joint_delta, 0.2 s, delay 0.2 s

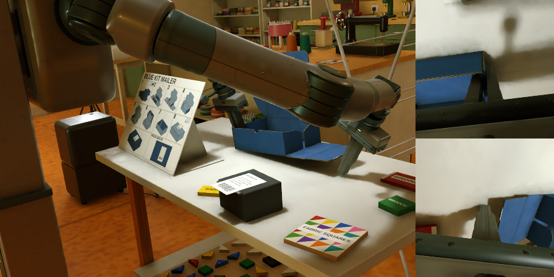R joints 56 38 -66 66 92 -70 14, 690 -253 23, 1 47 -88, -5 88 47, 0. L joints 87 31 -123 96 66 -46 83, 660 169 31, 26 -9 -96, -7 99 -11, 9. Torso joints 776. Base. Camera -246 -1100 516, 49 82 -29, 84 -54 -10

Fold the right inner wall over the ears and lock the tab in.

R515493497563479493579501 L503493498498506489499491 B500500500
